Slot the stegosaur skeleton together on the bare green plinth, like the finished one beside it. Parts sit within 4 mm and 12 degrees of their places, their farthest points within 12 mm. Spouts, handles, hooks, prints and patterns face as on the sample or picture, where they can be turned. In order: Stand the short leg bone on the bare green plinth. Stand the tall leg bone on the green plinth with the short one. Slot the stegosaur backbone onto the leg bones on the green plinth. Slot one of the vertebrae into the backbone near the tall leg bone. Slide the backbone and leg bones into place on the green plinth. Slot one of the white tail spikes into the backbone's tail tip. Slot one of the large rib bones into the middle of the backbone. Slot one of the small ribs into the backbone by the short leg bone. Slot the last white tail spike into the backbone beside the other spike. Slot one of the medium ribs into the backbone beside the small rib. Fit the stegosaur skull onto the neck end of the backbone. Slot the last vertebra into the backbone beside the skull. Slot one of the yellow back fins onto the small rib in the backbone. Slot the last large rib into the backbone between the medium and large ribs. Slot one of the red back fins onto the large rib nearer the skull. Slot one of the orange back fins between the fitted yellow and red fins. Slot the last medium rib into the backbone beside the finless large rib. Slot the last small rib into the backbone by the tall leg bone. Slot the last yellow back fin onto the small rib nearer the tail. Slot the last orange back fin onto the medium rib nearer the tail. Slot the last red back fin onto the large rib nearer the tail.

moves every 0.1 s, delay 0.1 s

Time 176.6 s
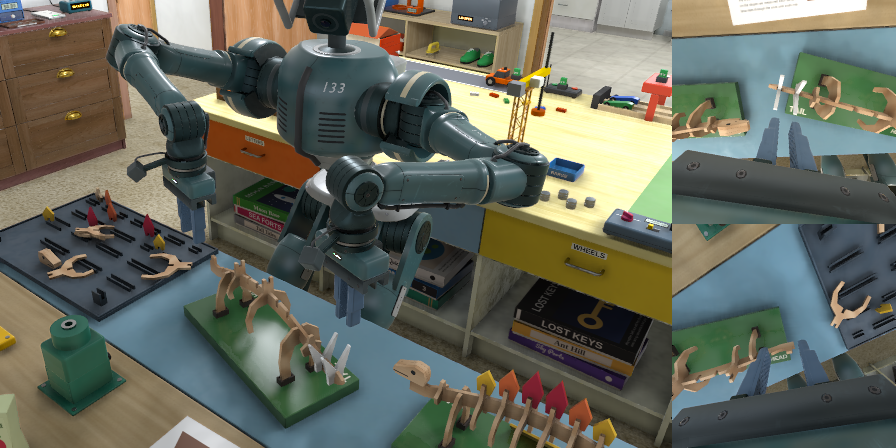C529 R437648501499600502438497579042e402580563 L508644439499600499440500580015e572603476

R453518519501500502534 L530481507
R453517519502500502500 L530481507
R452518519502499501500e481506523 L530481507
R453518520502499501500 L531482507
R453517519502499502500 L531482507
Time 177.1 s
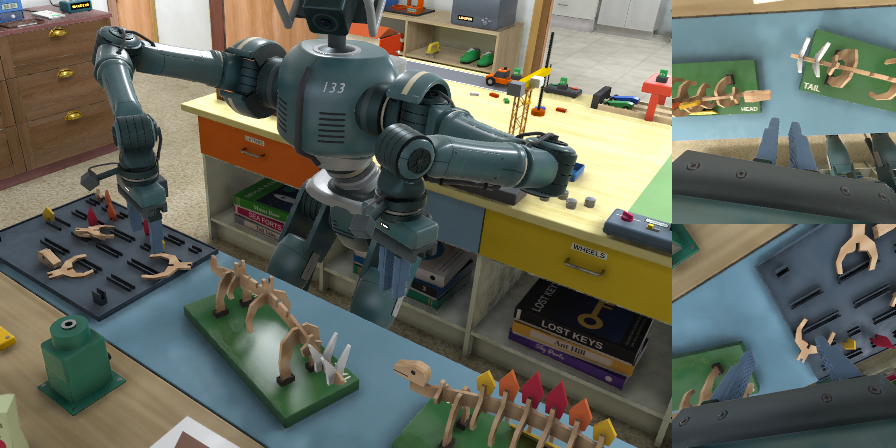C529 R412657511496600505437494578080e390585576 L524634443499600499440500580015e584602482

R453518519 L531483507
R453518519502499501500 L529484507
R454519519502499501500 L527484506
R456519518 L524486506
R459519517501499502500 L521488505
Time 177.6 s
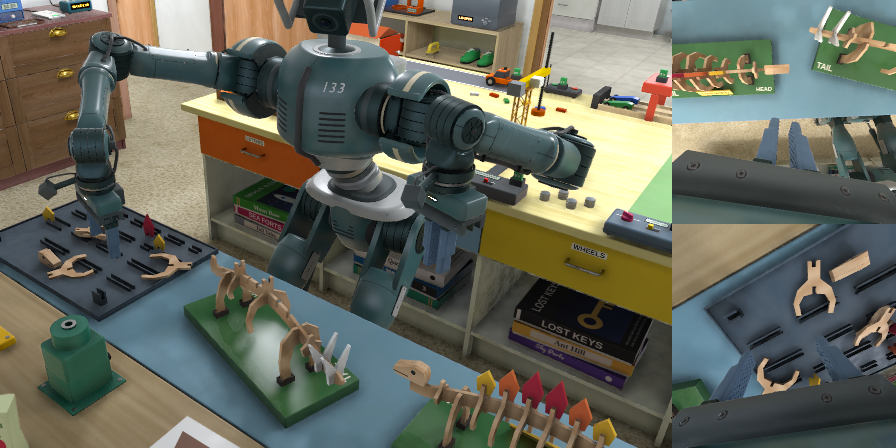C529 R387666522494599508436490576080e382590588 L539625446499600499440500580015e593602489

R465518514 L518491504e509496509
R473517511501500501500 L515493503e509493510
R482514507501500501500 L511495502e507493508
R489511505 L507497502
R495506502 L504499501
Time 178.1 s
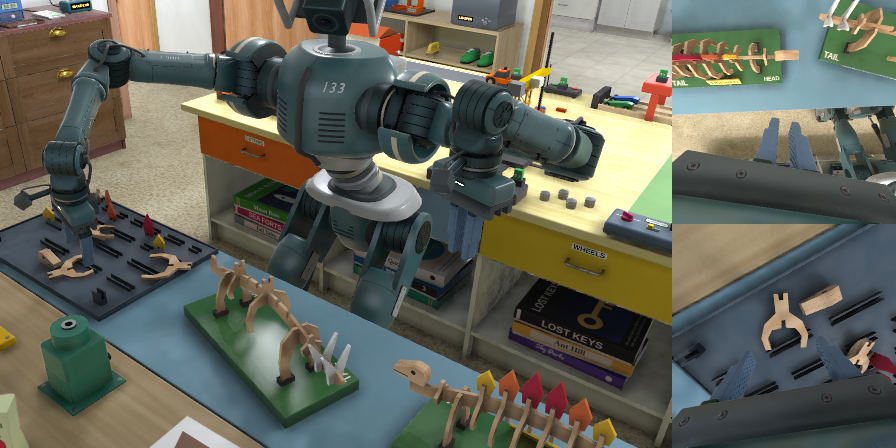C529 R373675528492599510436488576080e379596594 L547621448499600499440500580015e598600493

hold
hold
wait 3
R501500499
hold
L500499500
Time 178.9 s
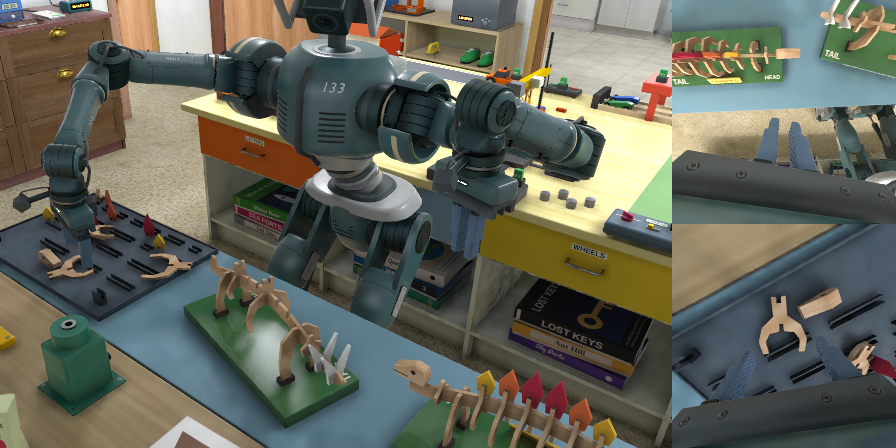C529 R372676528492599510436487576080e379596594 L548621448499600499440500580015e599600494

hold
hold
R500500499
R499500499499500500500
R498502499
R498505499
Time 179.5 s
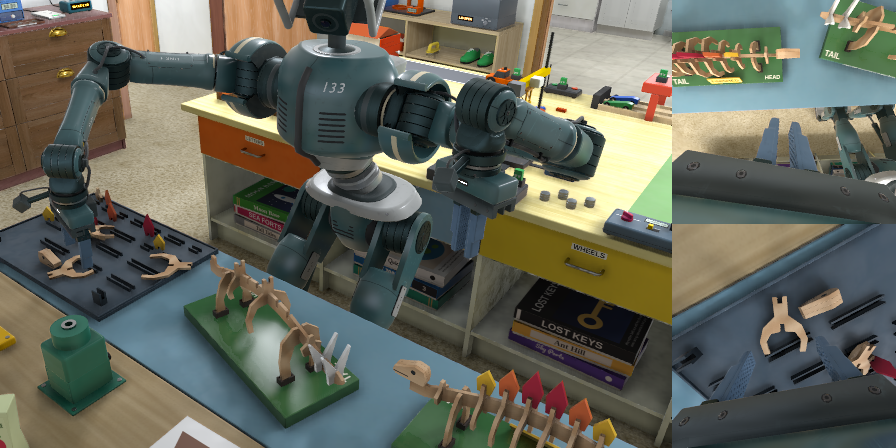C529 R372676527492599509436488576080e379596593 L548621448499600499440500580015e599600494

R499508499
R499510500
R499511501
R499511502
R499510501
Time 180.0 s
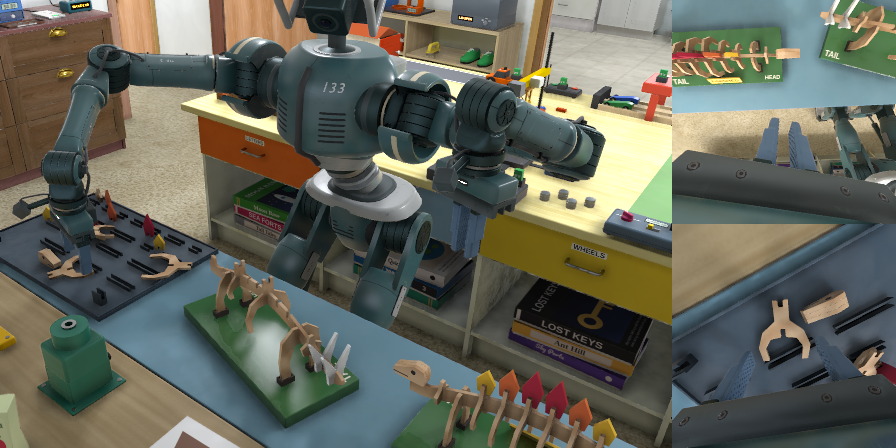C529 R371680527492599509436488576080e379599593 L548621448499600499440500580015e599600494

R499507501
R500505500
R500503500
R500502500
hold
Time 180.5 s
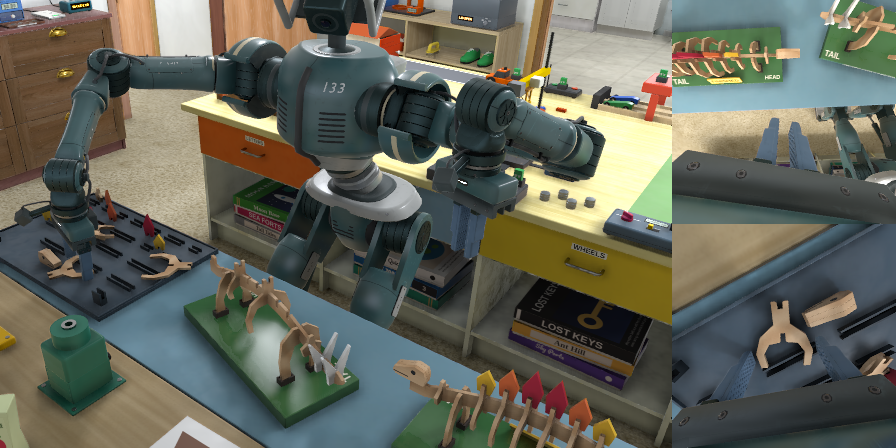C529 R371684528492599509436488576080e379600592 L548621448499600499440500580015e599600494

R500500500500500500460
R500500500500500500460
R500500500500500500460
R500500500500500500490
R500500500500500500490
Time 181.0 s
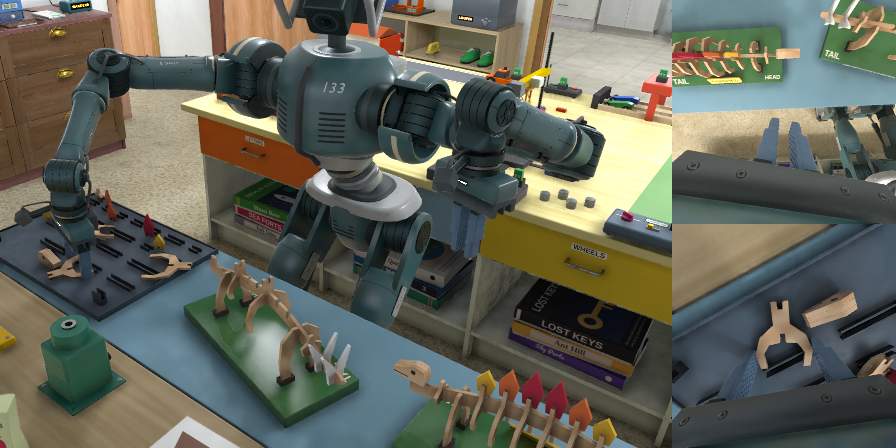C529 R371684528492599509436488576070e379600592 L548621448499600499440500580015e599600494

R500500500500500500490
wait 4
R500492500
R500483500e500490504
R500472500e501482505
R500463500e501480507
R500453499
